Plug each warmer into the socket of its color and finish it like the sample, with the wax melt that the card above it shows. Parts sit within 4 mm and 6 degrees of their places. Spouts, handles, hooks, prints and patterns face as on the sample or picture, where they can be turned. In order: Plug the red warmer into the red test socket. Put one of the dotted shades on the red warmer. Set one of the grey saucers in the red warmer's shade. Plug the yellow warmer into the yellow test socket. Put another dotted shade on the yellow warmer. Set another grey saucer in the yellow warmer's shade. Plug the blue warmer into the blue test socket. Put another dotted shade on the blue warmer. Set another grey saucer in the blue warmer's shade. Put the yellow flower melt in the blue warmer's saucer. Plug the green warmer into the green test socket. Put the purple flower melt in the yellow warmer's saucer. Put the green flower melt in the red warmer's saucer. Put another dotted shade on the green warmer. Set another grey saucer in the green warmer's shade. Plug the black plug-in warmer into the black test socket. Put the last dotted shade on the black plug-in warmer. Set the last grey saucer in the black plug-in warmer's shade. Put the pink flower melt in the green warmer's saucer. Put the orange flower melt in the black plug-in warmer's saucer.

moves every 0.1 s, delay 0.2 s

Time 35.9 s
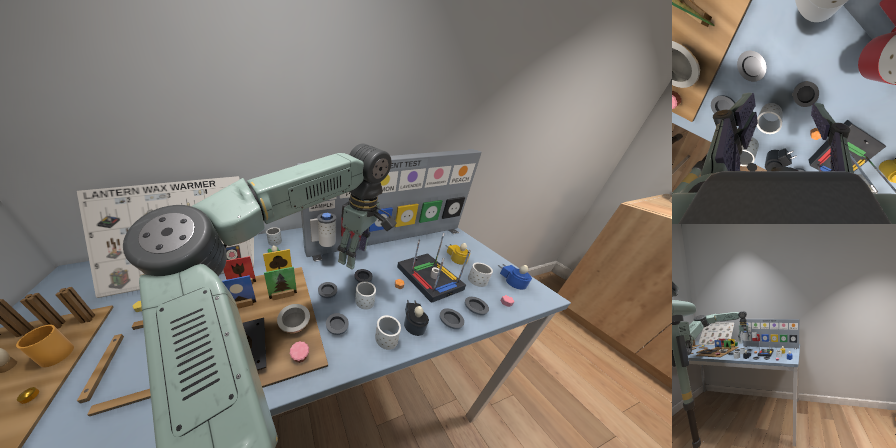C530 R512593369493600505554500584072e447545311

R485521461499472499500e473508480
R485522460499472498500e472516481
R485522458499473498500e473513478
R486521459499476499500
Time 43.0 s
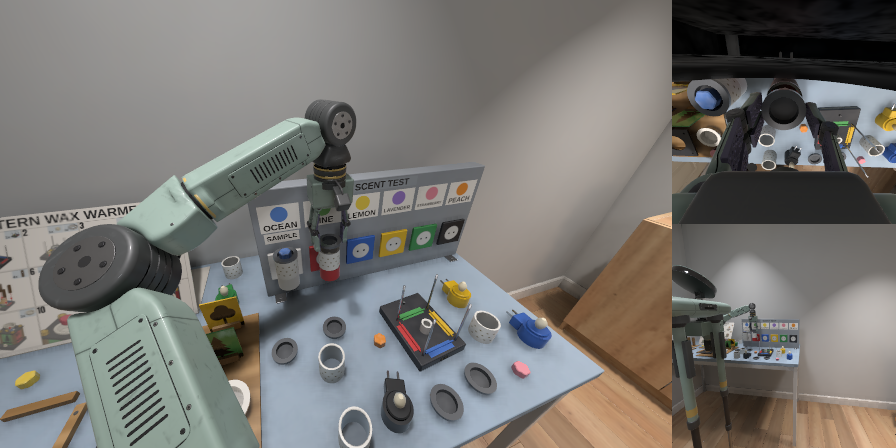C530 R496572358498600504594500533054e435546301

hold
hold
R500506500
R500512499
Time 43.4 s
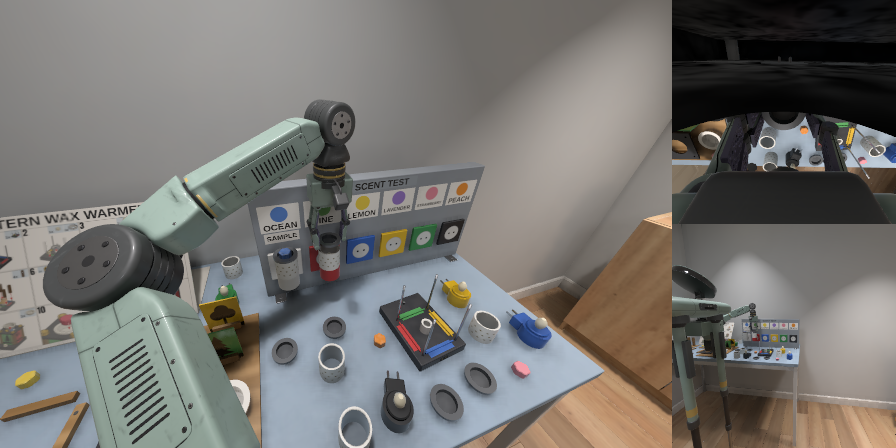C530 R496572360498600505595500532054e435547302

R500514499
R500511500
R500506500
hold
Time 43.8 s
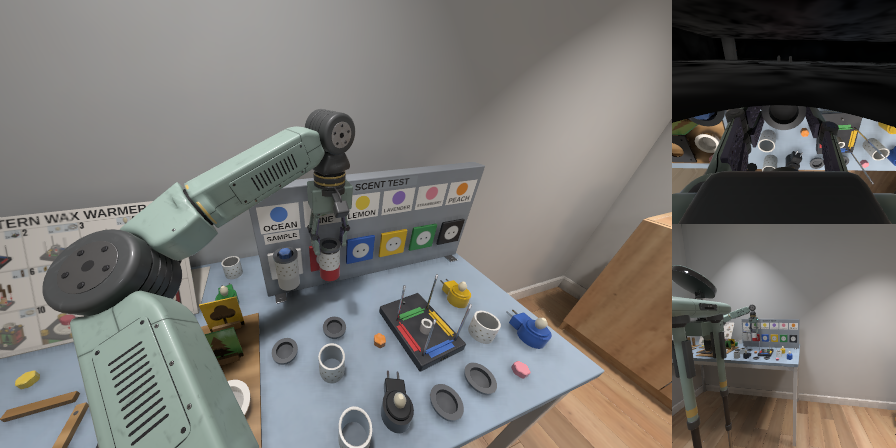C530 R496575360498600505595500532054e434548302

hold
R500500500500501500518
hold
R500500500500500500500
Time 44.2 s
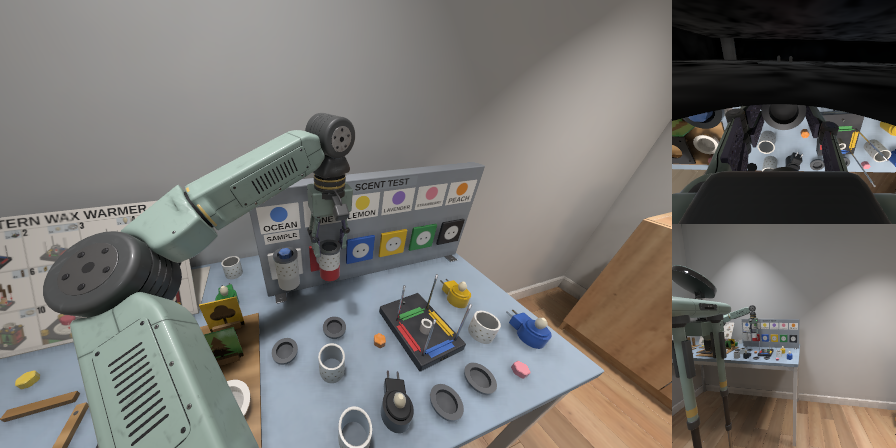C530 R496577360498600505595500532054e433549302

hold
hold
hold
R501499500
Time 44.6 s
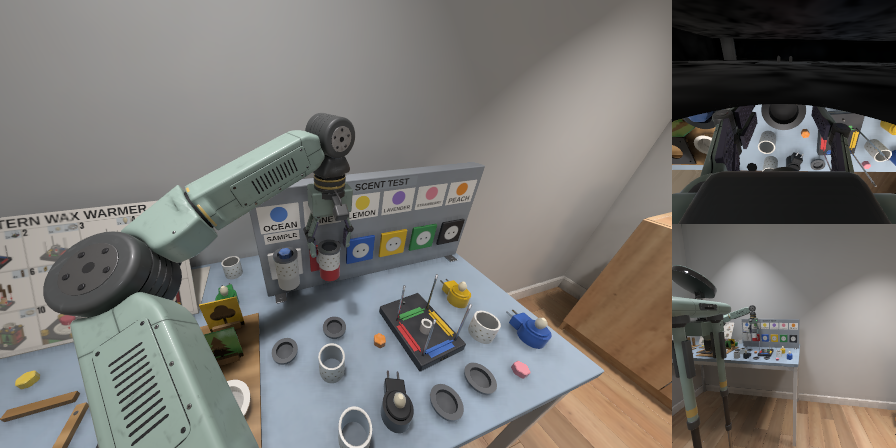C530 R496577360498600505595500531072e433549302

R504492500
R511486501
R525486502
R538491502501501500500
R548498503
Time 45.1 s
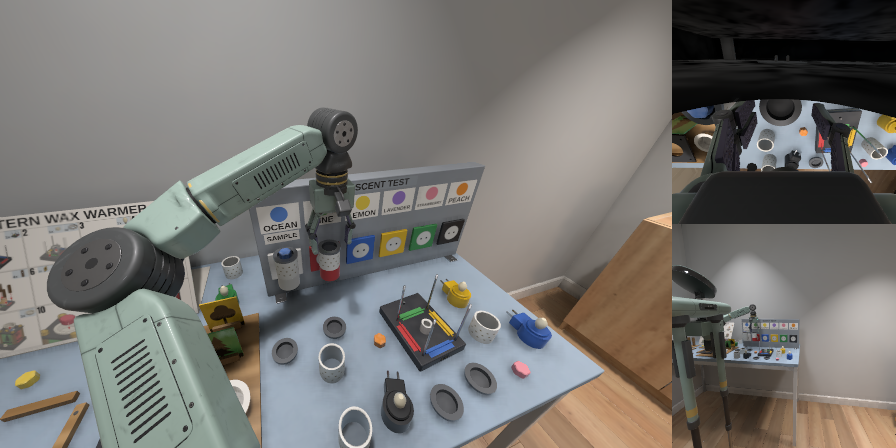C530 R498574360498600505595500531072e435547303

R552504503502501501500
R553510503
R551514503502500500500
R550515503502500500500
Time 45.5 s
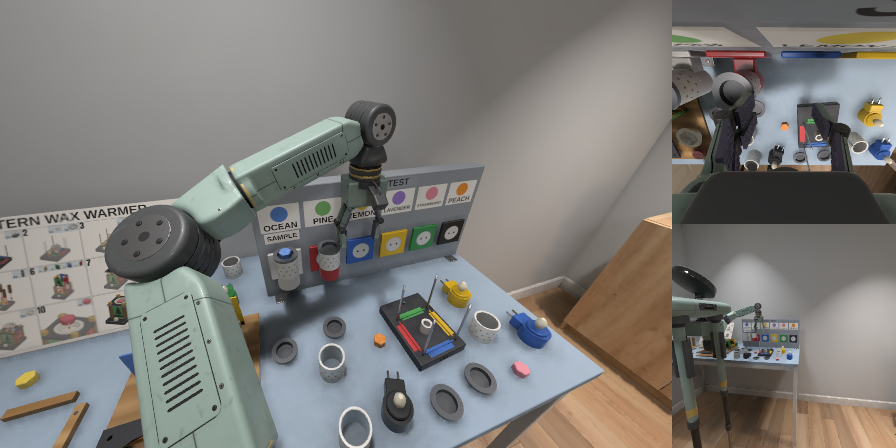C530 R516572361498600506595500530072e447544310

R551517503502501500500
R549517502502501500500
R549518502502501499500
R550519502502501500500
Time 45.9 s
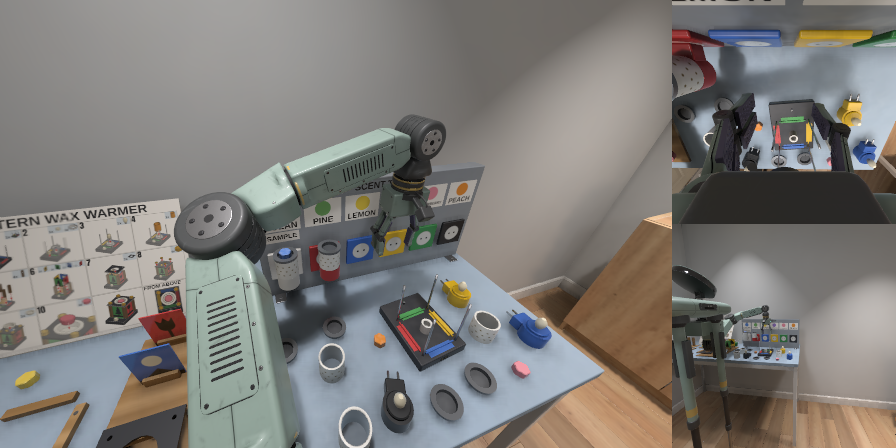C530 R537579362496600509595501530072e462543319

R550520500502501500500
R549520498
R549521495502501499500
R547522492502501500500
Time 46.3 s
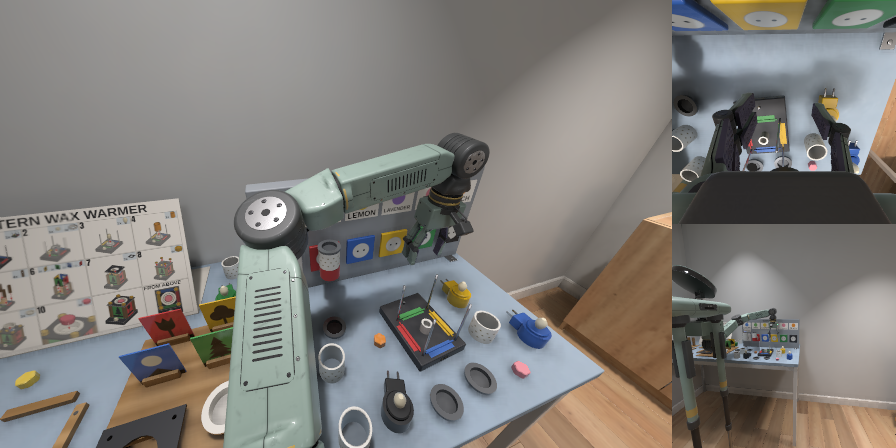C530 R558587363496599511596501529072e478545324

R543522489
R534518489
R524514491
R512507495
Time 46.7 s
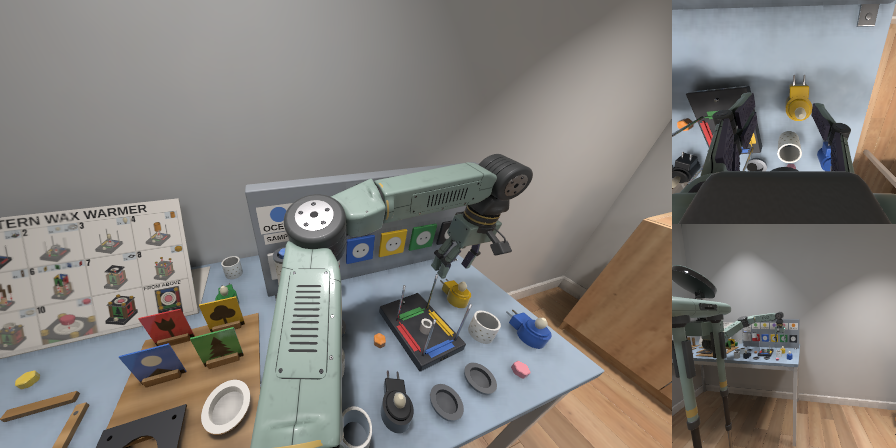C530 R575594360496599513596501528072e494549328

hold
hold
hold
hold
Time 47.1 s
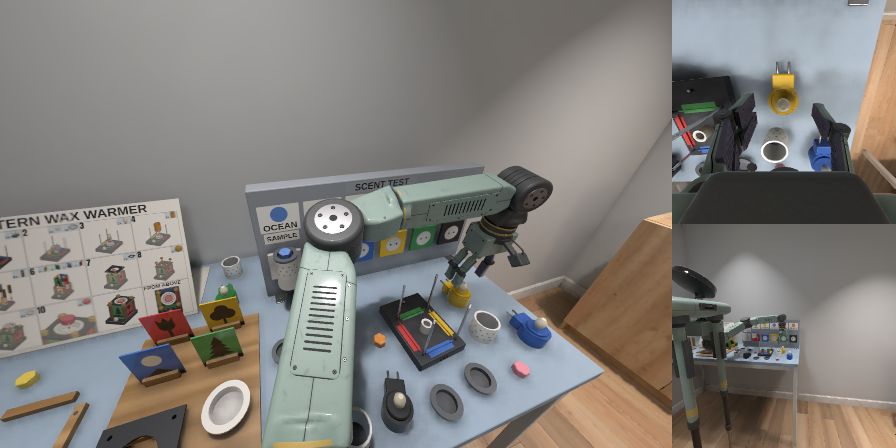C530 R584599357496599513596500528072e499550328

R500515500501500500496
R500530500
R499540500
R499538499
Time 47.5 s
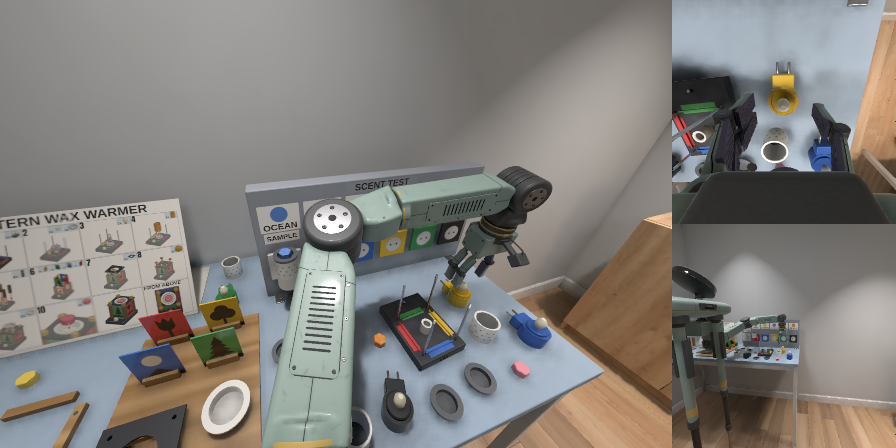C530 R584601357496599514596500528071e499551329

R499529499
R500518499
R500509500
hold
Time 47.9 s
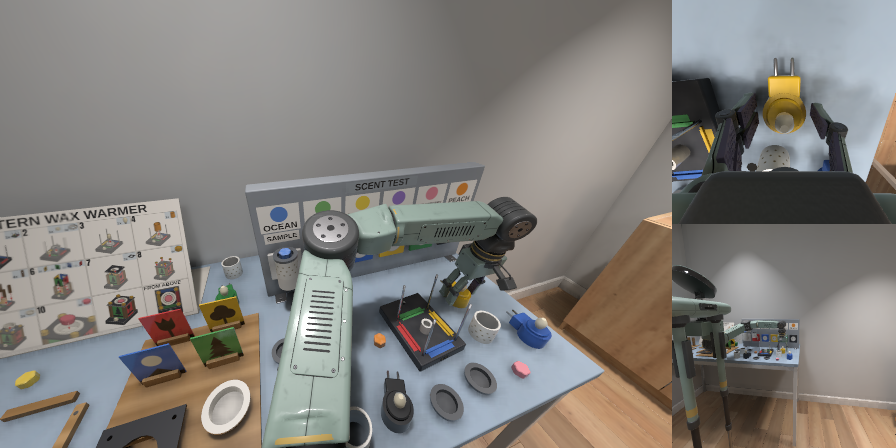C530 R583616357496599514596500528068e497558331

hold
hold
R500500500500500500475
hold
hold
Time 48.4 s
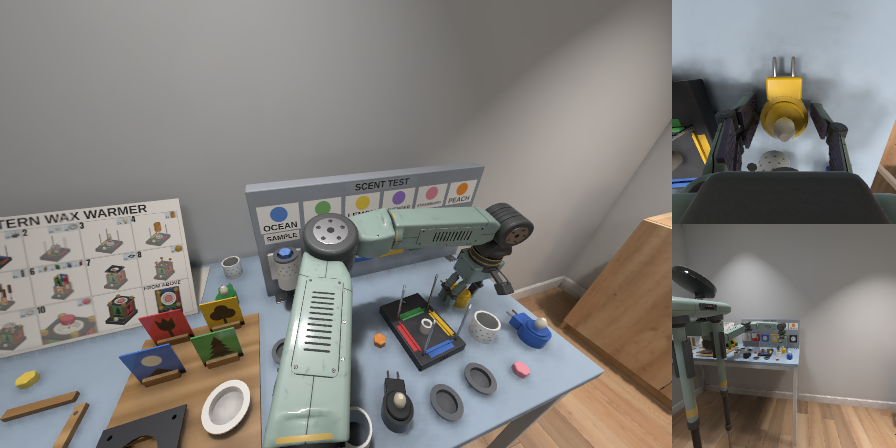C530 R583618357496599514596500528068e497559331

hold
hold
hold
hold
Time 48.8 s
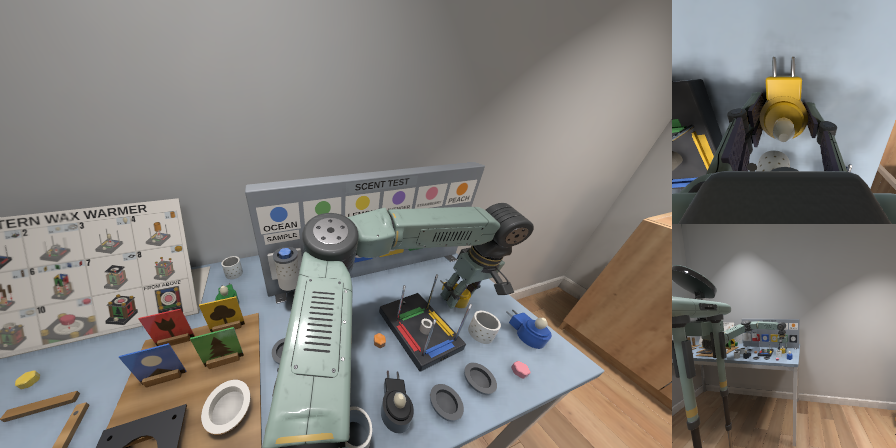C530 R583618357496599514596500528051e497559331

hold
R500500500500500500490
hold
R499495500
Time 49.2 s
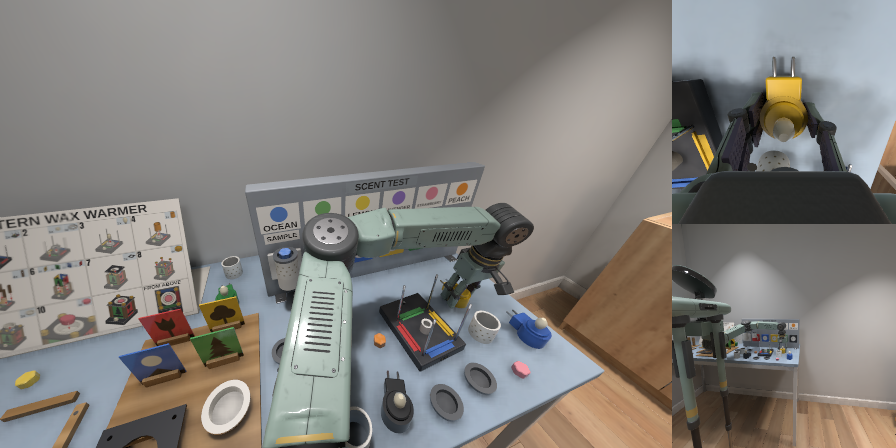C530 R583618357496599514596500528050e497559331

R498486501
R490475506
R478467512500499500500
R465466517
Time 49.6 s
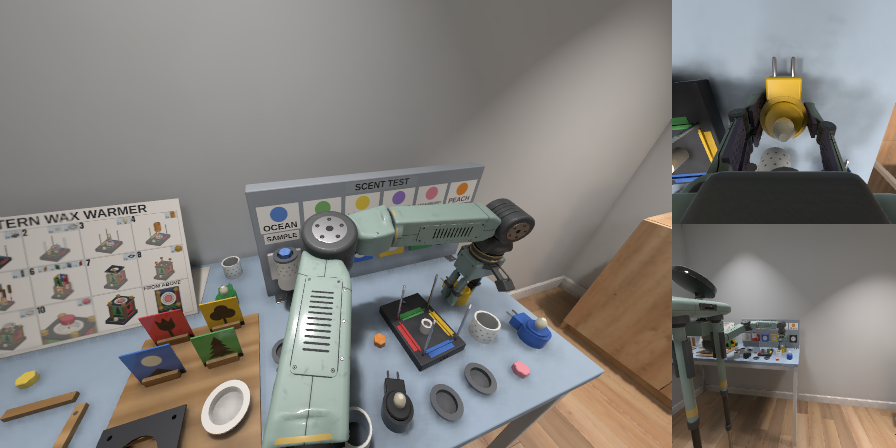C530 R583616357496599514596500528050e497557331

R456471517
R452477513500499500500
R449481507
R454486502
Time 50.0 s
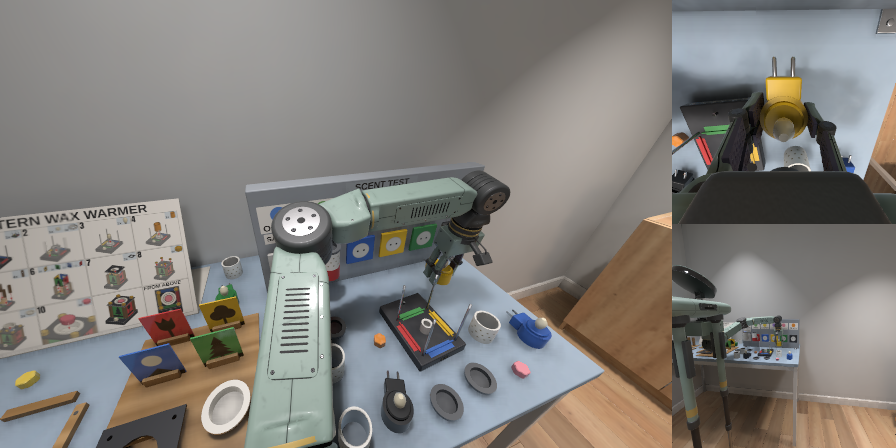C530 R570603363496599514596499529050e486552328

R465490499
R479494499
R490497499
hold
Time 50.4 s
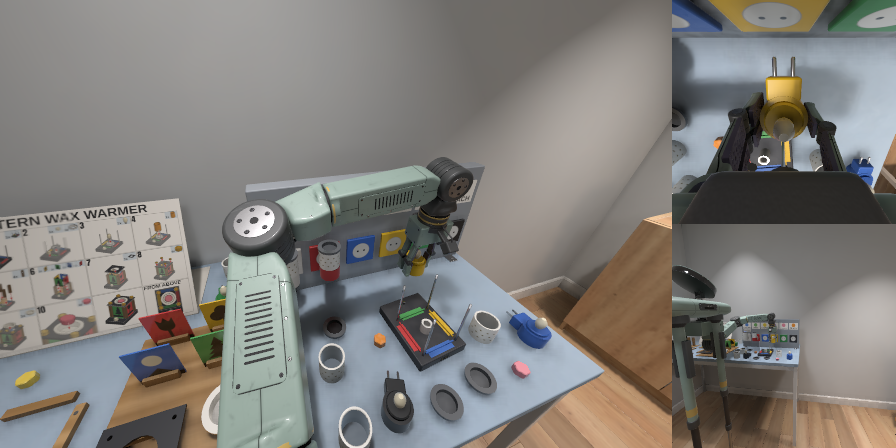C530 R552597365497599514596499530050e470549324

hold
hold
hold
R498501509
R495501517500500501500
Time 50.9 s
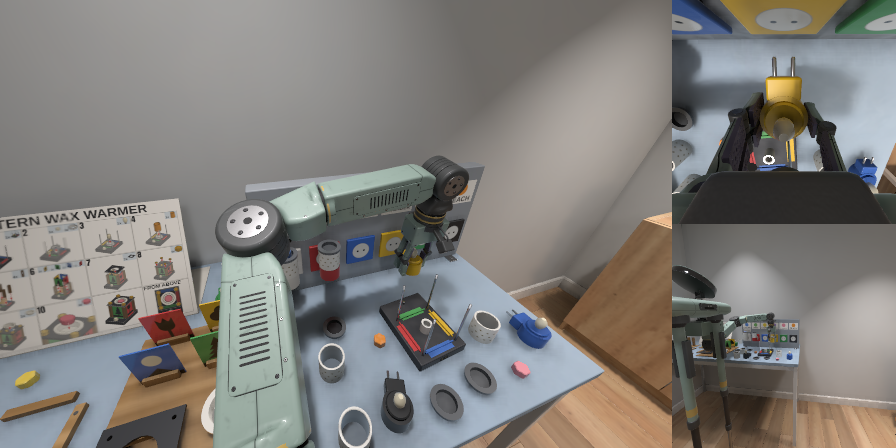C530 R549596364496599514596500530050e468549323

R494501519
R496500514
R497499510
R497500508
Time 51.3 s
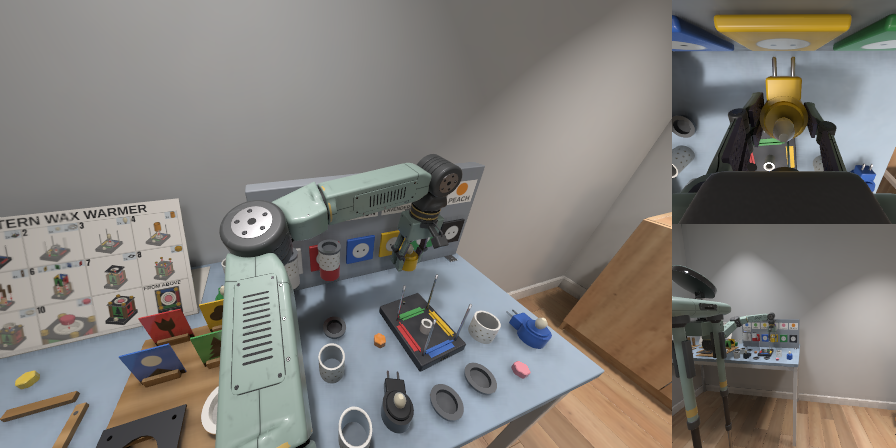C530 R548596369495599513596500530050e469549324

R498500505
hold
hold
R498499508
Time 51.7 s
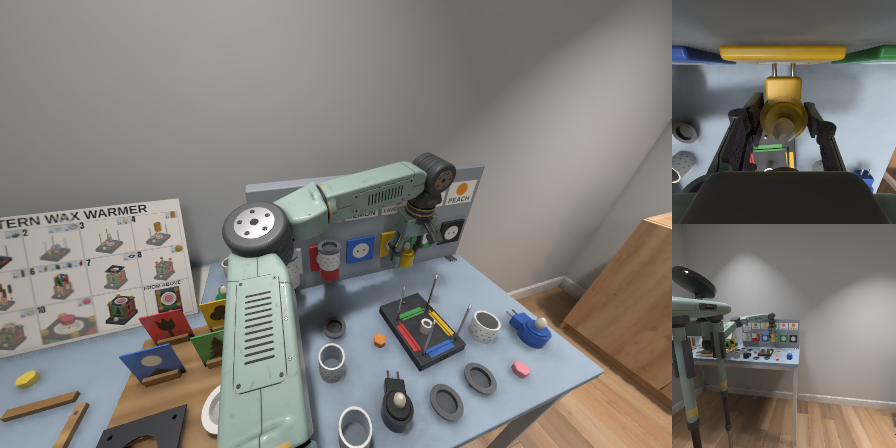C530 R547596373495599514596500530050e470550325

R496499515
R495499518502500501500
R494498518504500501500
R495498518
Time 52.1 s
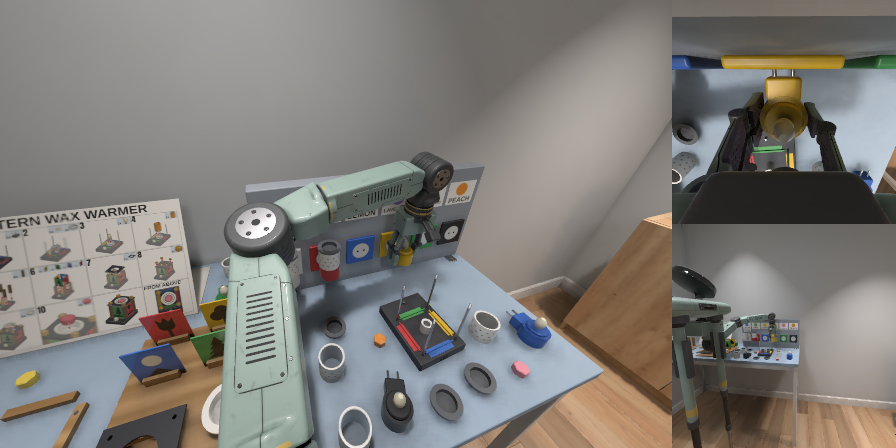C530 R546596375495599512595501530050e470550325

R496498516
R496499516
R496499514
R498499506504500500500
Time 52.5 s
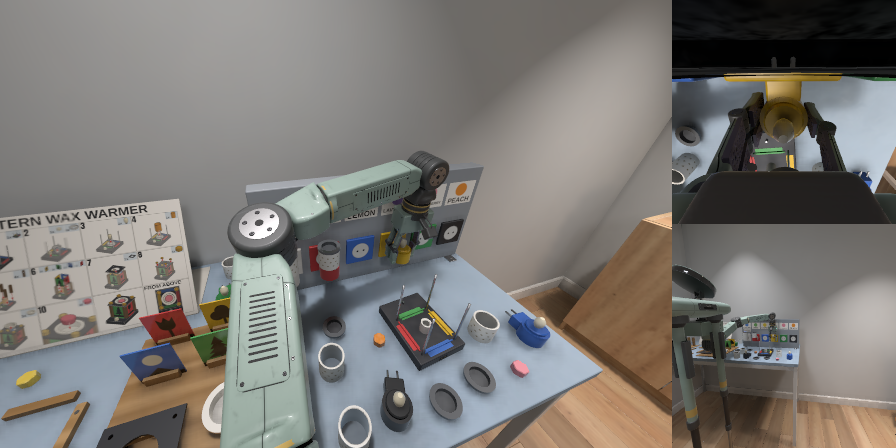C530 R546596377495599511596501529050e471551326

R501500499503500500500
R502500497
R501500496
R501500497
hold
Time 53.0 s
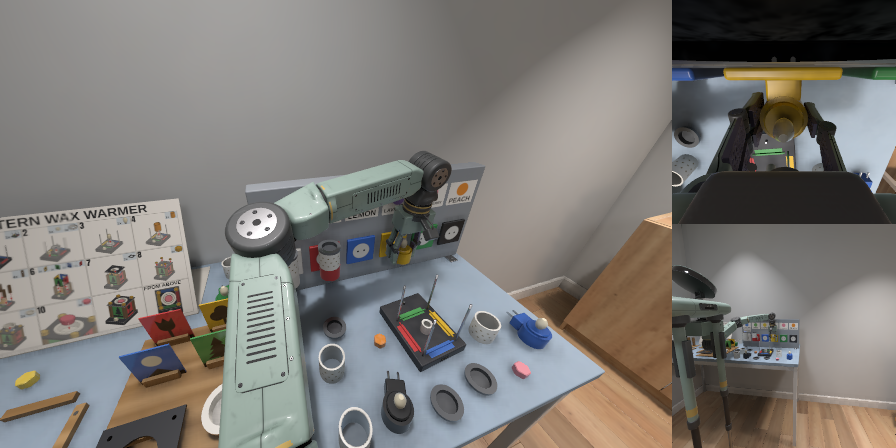C530 R546596376495599513596501529050e471550325

hold
R501500498499500500518
hold
R501500499
hold
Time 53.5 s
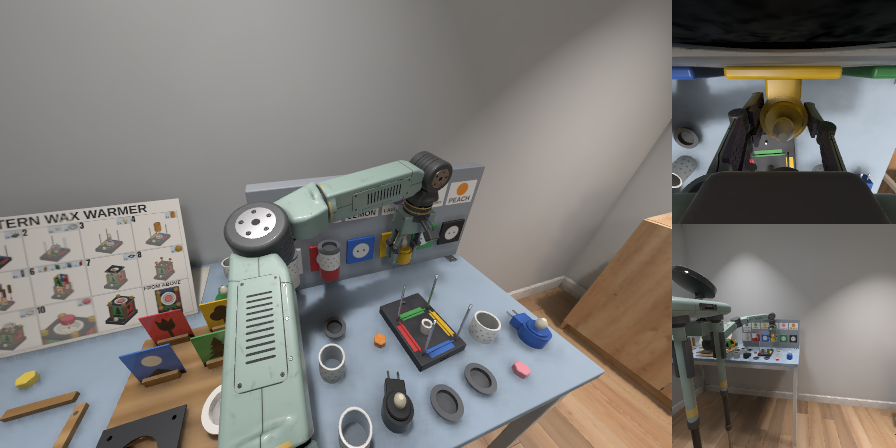C530 R546596376495599514596501529050e470550325

hold
R500499499
R501494494
R502489487
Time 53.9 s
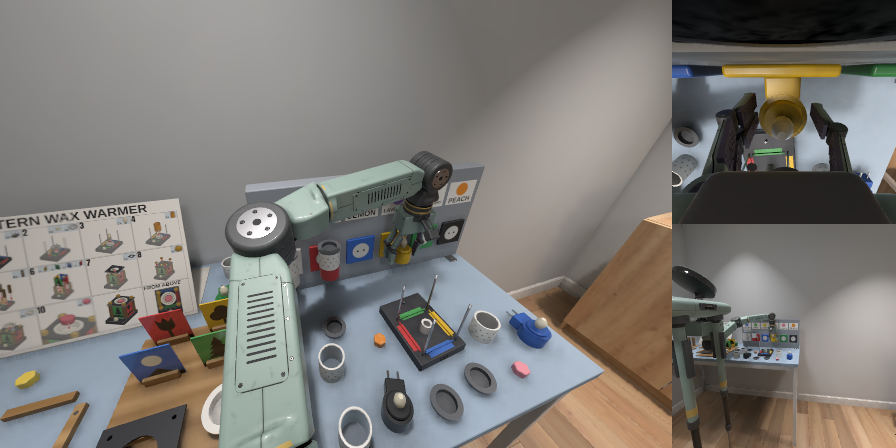C530 R546596376495599514596501529068e471550325

R498488475499500500500
R490490465
R478495460498500499500
R469499459498500499500
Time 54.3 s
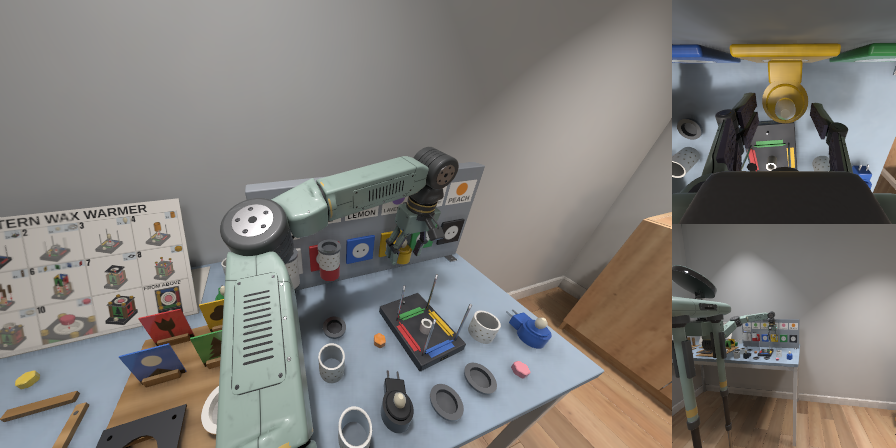C530 R546593370495599513596501529068e469548323

R464503462497499499500
R461505462497499499500
R461507463496500499500
R461508464
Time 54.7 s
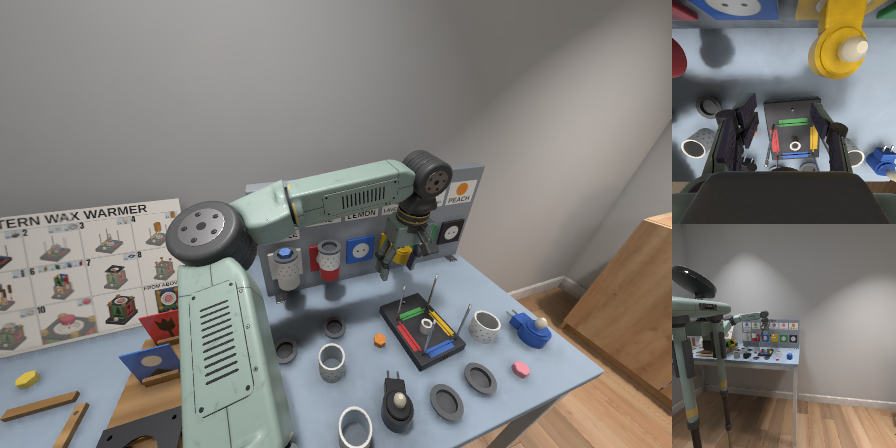C530 R535592354496599512595500530068e454547316

R463510463497500500500
R464511462497499500500
R465513461496499499500
R466514461
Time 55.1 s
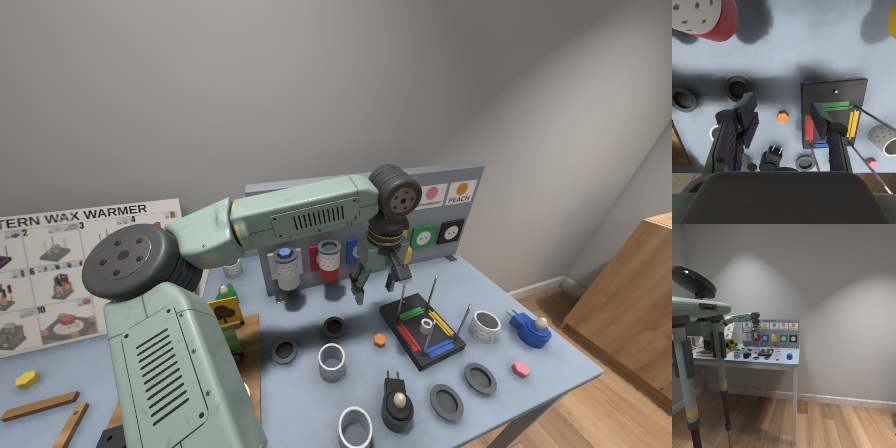C530 R519595339498600509595500530068e436550305

R467515460497500500500
R469515462497500500500
R476512470
R482509478
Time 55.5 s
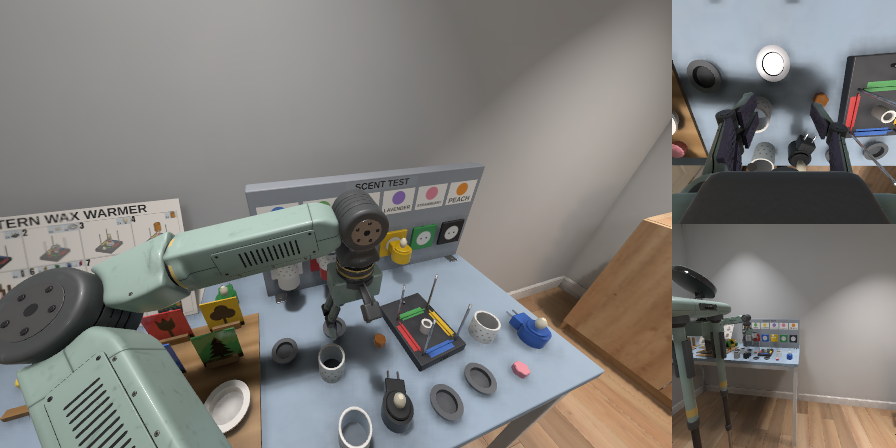C530 R507600324499600506595499531068e422557291

R491505489
R497502496
hold
hold
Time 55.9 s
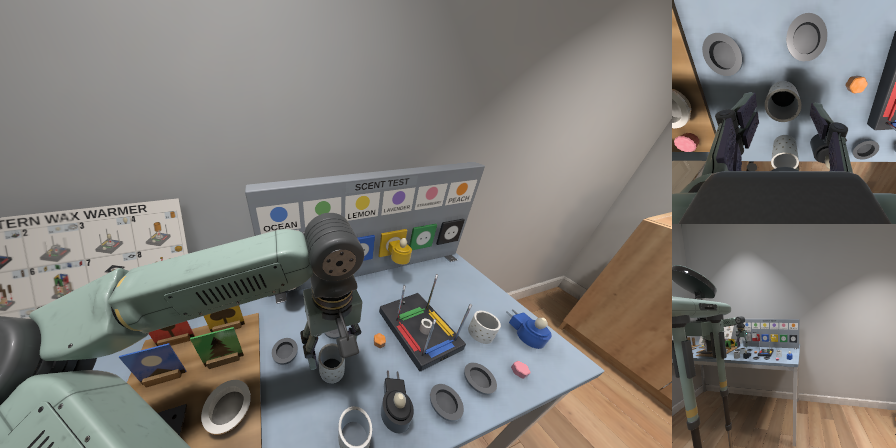C530 R498604313499600504595500531068e415562282

hold
R500508500499497500500
R500516500499493500500
R500519500500491500500
